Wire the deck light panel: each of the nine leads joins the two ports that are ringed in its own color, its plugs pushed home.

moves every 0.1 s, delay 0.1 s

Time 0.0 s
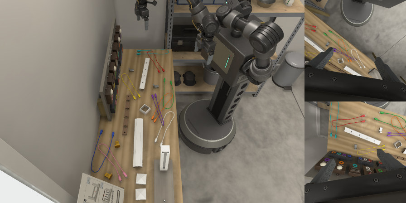C554 R485726575500600500545500411110e538659610 L572720489500600500544500410110e618647439

hold
R500497500 L500497500
R500490500e500491500 L500490500e500491500
R500481500e500482500 L500481500e500482500
R501475500e500475500 L501475500e501475500
R501475500e501475499 L501475500e501475500
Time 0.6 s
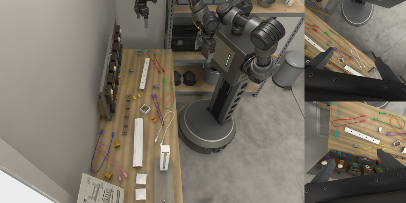C554 R485721575500600500545500410110e538656610 L571715489500600500545500410110e618644439

R501478500e500477501 L501479500e499477499
R500486500e499484502 L500486500e498484498
Re498493502
hold
hold
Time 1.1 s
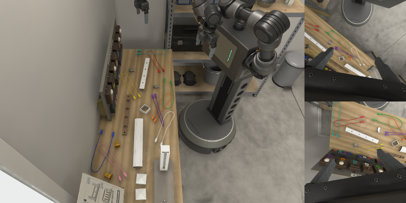C554 R485714575500600500545500411110e538647610 L572707489500600500544500410110e618635439

hold
hold
B500500502
B500500510
B500500521
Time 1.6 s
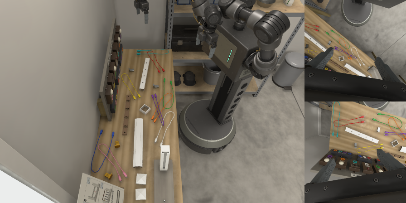C554 R485714575500600500545500411110e538647610 L572707489500600500545500411110e618635439

R500499498 L500500498 B500500533
B500500543
R501499497 B500500553
B500500562
R500500499 L501500500 B500500570
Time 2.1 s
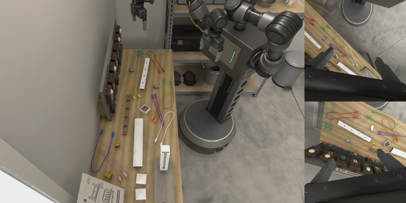C554 R481714552500600500557500418110e529647597 L579707480500600500557500418110e629635437

R500500499 L501500500 B500500576
B500500580
B500500582
B500500584
B500500584
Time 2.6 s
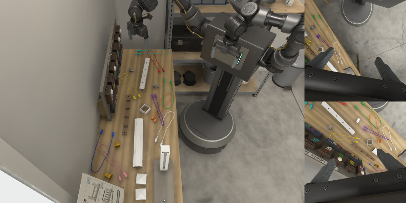C554 R480714513500600500576500435110e516647565 L594708467500600500575500434110e655635438

B500500582
B500500579
B500500573
B500500568
B500500560
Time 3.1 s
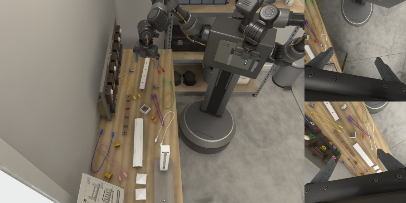C554 R494714466500600500592500461110e511647529 L616708456500600500592500461110e681635447

B500500551
B500500540
R499500501 B500500529
R499500502 B500500518
R498500502 B501500508
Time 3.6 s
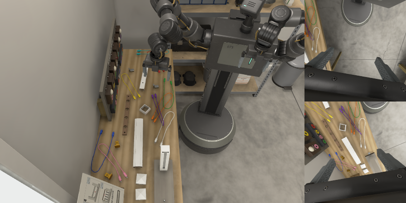C554 R506714445500600500597500475110e514647508 L628708454500600500597500475110e695635456

L498500501 B507500501
B518500499
B531500499
B542500500
B552500500
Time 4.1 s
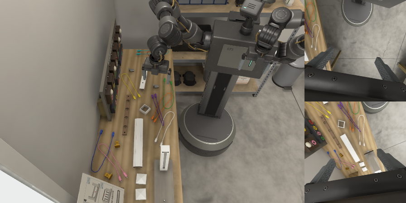C554 R505713437500600499597500476110e512647501 L626707447500600499597500476110e694635451

B560500500
R500500499 B566500500
B568500500
B569500500
B567500500
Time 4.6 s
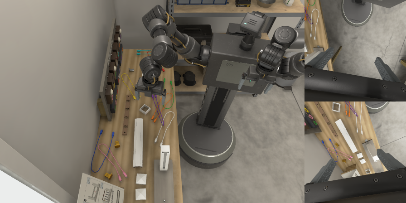C554 R497714405500600500597500476110e505647471 L618708415500600500597500476110e687635421

B563500500
B555500500
B547500500
B536500500
B524500500
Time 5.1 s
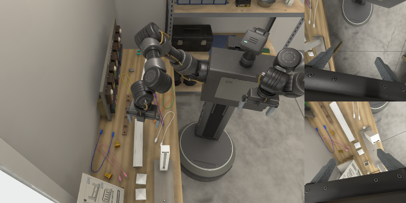C554 R490714377500600501597500476110e498647441 L612708387500600500597500476110e680635391

B511500499
B503500496
B500500490
B499500481
B499500471
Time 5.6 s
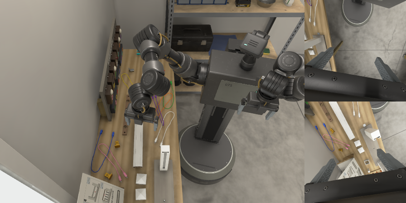C554 R488713375500600500597500474110e496647436 L609707383500600500597500474110e677635384

R498501499 B500500462
R498501501 B501500454
B500500446
B500500440
R500499502 L500499502 B500500433
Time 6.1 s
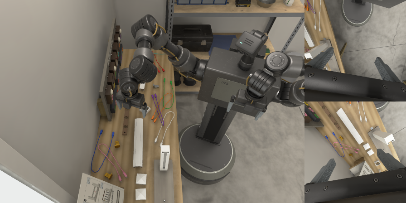C554 R477714393500600500592500462110e494647454 L599708384500600500592500461110e666635377

B500500427
L499500500 B500500423
B500500420
B500500416
B500500414
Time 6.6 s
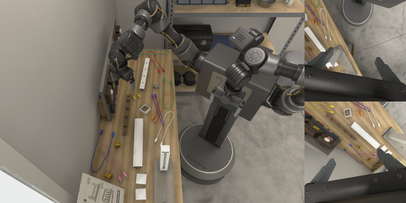C554 R463714438500600500577500437110e496647487 L577708394500600500577500436110e643635368

B500500414
R501500501 B500500413
B500500413
B500500416
B500500418
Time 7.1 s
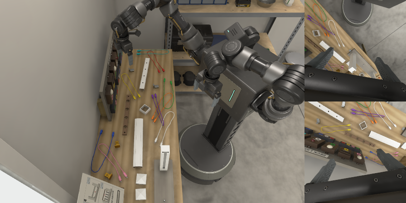C554 R464714487500600500554500416110e510647524 L559708410500600500554500416110e613635366

B500500423
B500500426
R500499499 B500500432
B500500439
B500500447
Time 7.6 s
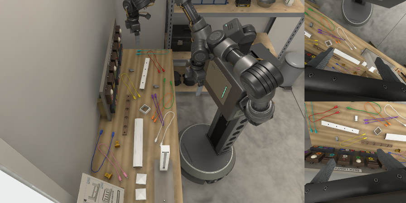C554 R475714524500600500532500405110e532647551 L548707427500600500532500405110e587635371

B500500454
R500500498 B500500461
B500500470
L500500499 B500500479
R500499498 B500500488
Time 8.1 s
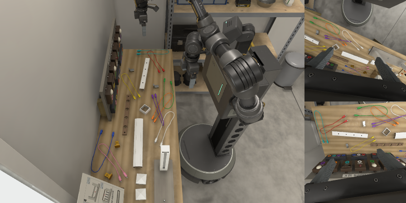C554 R487714547500600500516500401110e547647564 L544707439500600500516500401110e574635377

L500500498
hold
hold
hold
hold
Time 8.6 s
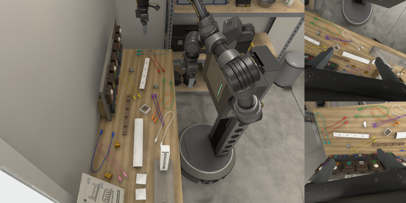C554 R488714548500600500515500401110e549647565 L544708439500600500515500401110e572635378

hold
hold
R501498501
R501497503499499501500
R502495506498498503500
R503494509497497504500
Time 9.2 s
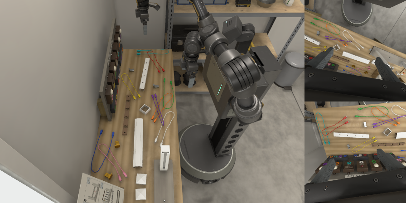C554 R488713548500600500515500401110e549647566 L544708439500600500515500401110e572635378

R504492512497496504500
R505491514496496504500
R505490515496495505500
R506489516495494507500e523503520
R507489517495493508500e526504522
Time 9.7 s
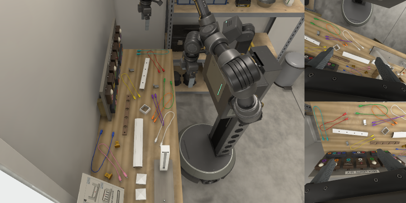C554 R490709554493600494522495402110e556648573 L544708439500600500515500401110e572635378

R508489518494492509500e528507525
R509489519494492509500e528510527
R509490520493491510500e529514528
R509491519493489512500e530518529
R509493518493488513500e530522530
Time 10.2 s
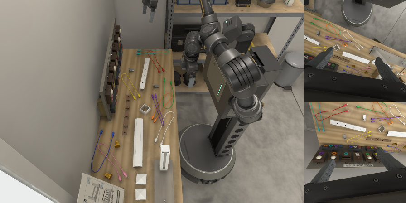C554 R494704563479596482536490407110e570652585 L544707439500600500515500401110e572635378

R509494516493487514500e529525530
R509494514493486515500
R507496511493484517500
R505496508494483518500
R503497504494483519500e518540527
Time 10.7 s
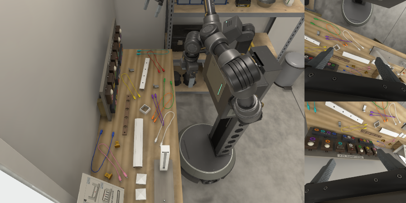C554 R498701571463586464558492419110e583665600 L544707439500600500515500401110e572635378

R502497500494482521500e515542524
R500496494494481522500
R499495489495479524500
R496492485496479526500e495549517
R494491480497479527500e491548514
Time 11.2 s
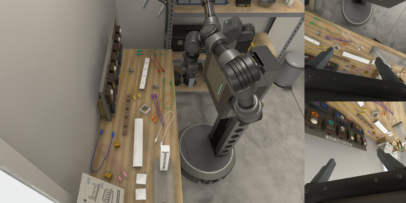C554 R499699570450565443581511442110e589687611 L544707439500600500515500401110e572635378

R493488476497479527500e484545510
R492486471497480527500e475544506
R492484468496480526500
R491481464497480526500
R492477460498480527500e460528494
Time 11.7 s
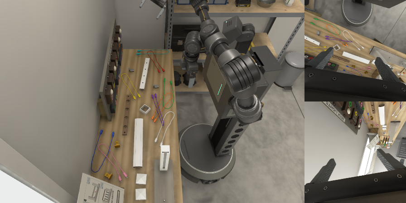C554 R495694558450538422583547470110e580708616 L544707439500600500515500401110e572635378

R495473455499480527500e454522490
R498470449500480527500e448515485
R501473444501479525500e449506482
R504481440503479521500e452497479
R507491437506478515500e454487476
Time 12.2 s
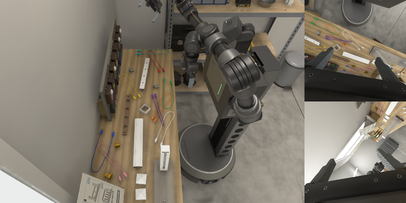C554 R493682536467519407560580495110e557718611 L544708440500600500515500401110e572635378

R510499435509478511500e455480473
R514504435512479510500e458473470
R517504437514480510500e462466468
R520506441516481511500e467460466
R523507445517481511500e474455466
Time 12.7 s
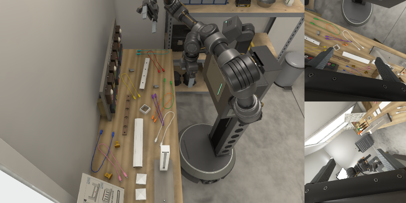C554 R498681504497531405538588527110e536707597 L543708439500600500515500401110e572635378

R524508451518483511500e481451465
R524509457519485512500e487449464
R522511463520487512500e493447464
R520512469520489512500e501447466
R518512476520490512500e507447466
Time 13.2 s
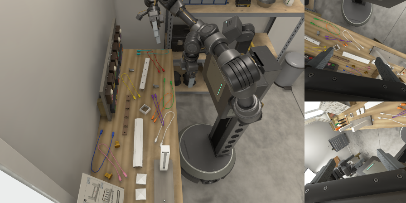C554 R508685481514560421509579561110e526683580 L544708439500600500515500401110e572635378

R515512482520492511500e512450467
R512511488519494511500e517452468
R510510493519495511500e521454470
R507508498518497511500e524457472
R505506501518498510500e527460472
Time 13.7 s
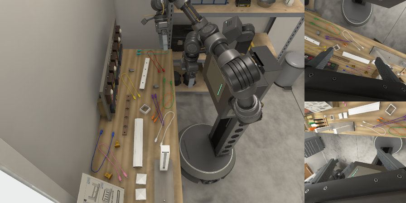C554 R515690472510582444489557582110e532659564 L544708439500600500515500401110e572635378

R503504504517500510500e528464474
R501502507515500509500e530468476
R500500509514501509500e530472479
R499499511513502508500e529476480
R499497511512503507500e528478481
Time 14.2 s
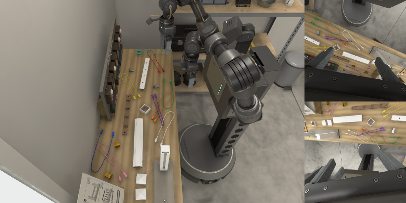C554 R517693474495596472480526594110e546642552 L544708439500600500515500401110e572635378

R499496511511503506500e526481483
R499496511509503506500e524484485
R499495510508502506500e522488488
R500495509507502505500e520490489
R500495508506502504500e516492490
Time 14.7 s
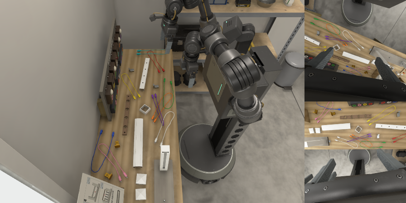C554 R516691480484598489482508598110e558634544 L544708439500600500515500401110e572635378

R500497507504502503500e513494493
R500498505503501502500
R500498503502501501500
hold
hold
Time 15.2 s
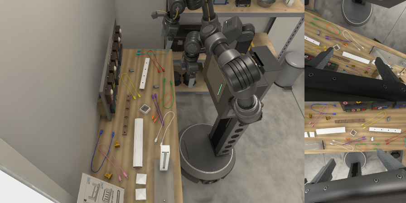C554 R516689483479598497485500599110e564631541 L544707439500600500515500401110e572635378

hold
R495513516499500501460
R490525532499500503460
R486535545499501504460
R485536548499501504460e492520547
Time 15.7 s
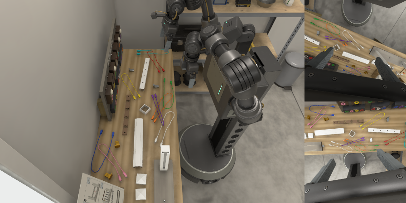C554 R515692486479598497485500599110e562633547 L544707439500600500515500401110e572635378

R486537548499501504460
R487535545500500505460
R487536545500500505460
R486536546500500504500
R486536547499501504500e490538544
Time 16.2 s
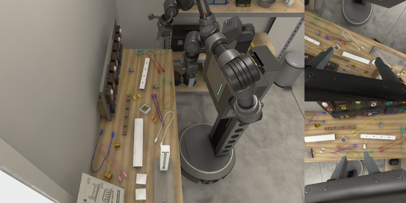C554 R508711511470595496486500599037e558645570 L544707439500600500515500401110e572635378

R486536548499501504500
R486536547500501505500
R486536546500501505500
R486536545500501505500
R486536546500501504500
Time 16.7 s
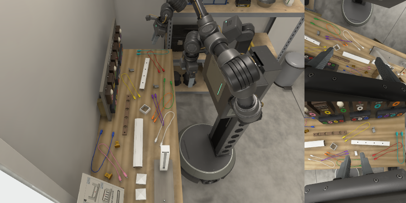C554 R501729534464593495487501599025e556665591 L543708440500600500515500401110e572635378

R486535547500500504500e511549533
R486536548500501505500e513555532
R486536547500501505500e514559529
R486536546500501505500e515562525
R486536546500501504500e518559521
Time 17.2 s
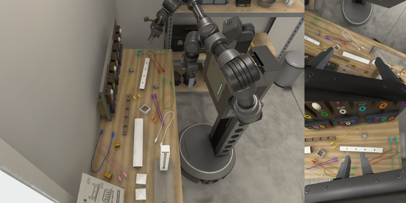C554 R495747557457590494488500599025e561691607 L544708439500600500515500401110e572635378

R485535546500501505500e521555517
R485536547500501505500
R486535547500501505500
R486536547499501505500
R485535547499501505500
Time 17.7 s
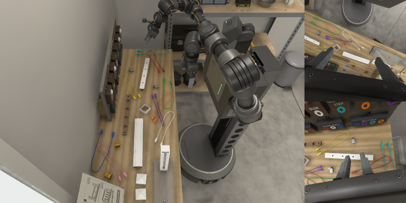C554 R488765579451587494489500599025e571717615 L544707439500600500515500401110e572635378

R485535547500501505500e521519504
R485534547500501505500e517513502
R485534547500500505500e512506502
R484534546500500506500
R485535546500501506500
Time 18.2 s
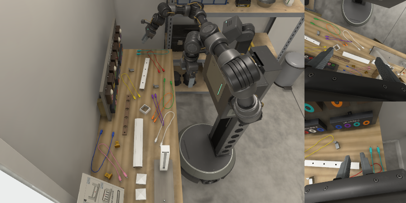C554 R483781600446584494490501599025e580726616 L544707439500600500515500401110e572635378

R486535545500501505500e494492500
R488537543500501505500e487489500
R490538539500500505500e482490497
R493535531500500505500
R496528522500500504500
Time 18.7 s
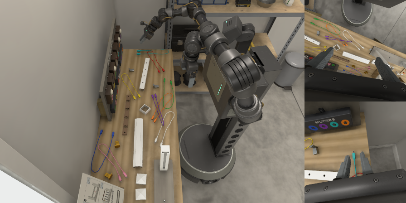C554 R477802624439579494491500600025e577723616 L544708439500600500515500401110e572635378

R498517512
hold
R498499499
R499499498500500501500
hold
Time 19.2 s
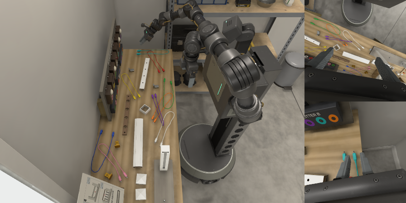C554 R476809630437577494491500600025e572723615 L544707440500600500515500401110e572635378

hold
hold
R495512497
R491526495
R489536493e469510490
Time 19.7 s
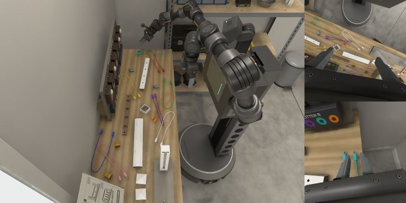C554 R476810630436576494491500600025e571723615 L544707439500600500515500401110e572635378

R490536494e474516489
R493531496e480518491
R496525498e485516492
R498515499
hold
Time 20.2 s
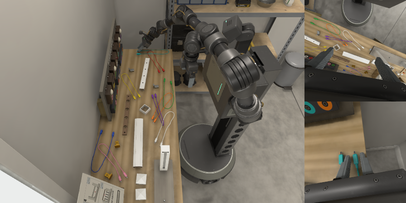C554 R471826627436577494491500600025e559730610 L543708440500600500515500401110e572635378

hold
hold
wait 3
R500499501
hold
hold
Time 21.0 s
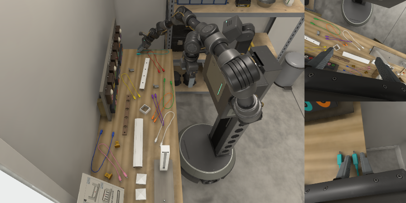C554 R471827627436577494491500600025e558731610 L544707439500600500515500401110e572635378

hold
R500500499499500500474
hold
hold
hold
hold
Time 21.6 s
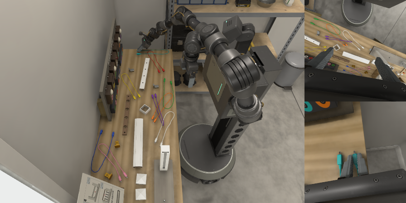C554 R471827628436577494491501600012e558731610 L544707439500600500515500401110e572635378

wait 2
R501486500
R501471500
R500456499
R500449495500501500500
R498444491500502501500
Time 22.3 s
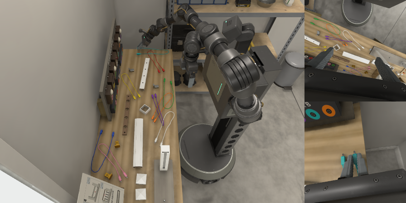C554 R471818628436577494491501600011e563726612 L543708440500600500515500401110e572635378

R495444486500502501500
R488451475500503501500
R482462464500503500500
R476478455500503500500
R473492454500503500500
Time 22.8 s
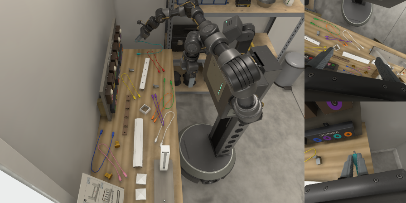C554 R468796620435576496495500600011e572721615 L544707440500600500515500401110e572635378

R475512461500503501500
R480528473
R486540485500502501500
R489541494500502501500
R487534498e475508489
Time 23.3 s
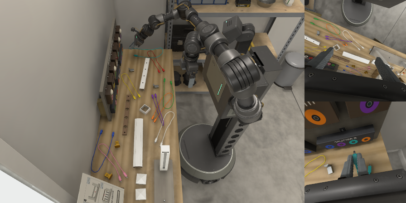C554 R457798603434575499499500600011e559723611 L544708439500600500515500401110e572635378

R485524499500501500500
R488510499
hold
R500500500
hold
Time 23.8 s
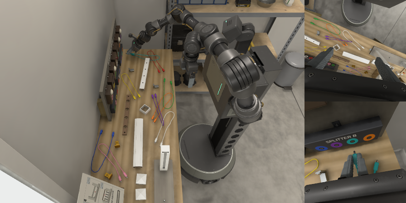C554 R451811602434575501501500600011e550726607 L543708439500600500515500401110e572635378

hold
R490499499
R481499499
R477499499
R481500500
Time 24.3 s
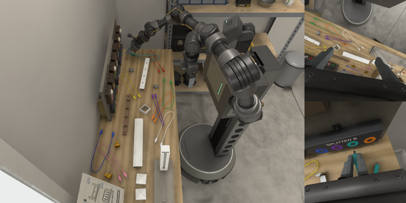C554 R449811602434575501501500600011e547726606 L544707439500600500515500401110e572635378

R484499500
R486499500
R484499500
R482499500
R485499500500501502500
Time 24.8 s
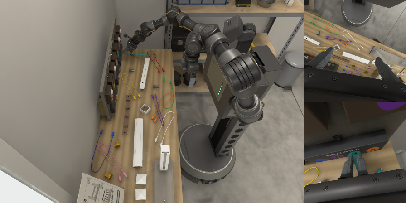C554 R442811602435576500501500600011e541727601 L544707439500600500515500401110e572635378

R487499501
R492500501
R496500500
R499500500
R501499500
